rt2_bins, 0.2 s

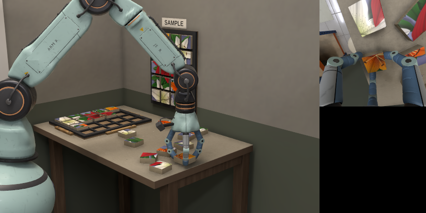R 379 -282 23, 0 1 -100, 67 74 0, 56, tips 0 -36 147, 32 18 146, -31 18 146. Base. Camera -568 -1231 542, 64 72 -26, 75 -67 -1

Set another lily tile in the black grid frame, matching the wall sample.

0 130 137 145 128 130 124 181 128 129 128 128 128 128 128 128 128 128 128 128
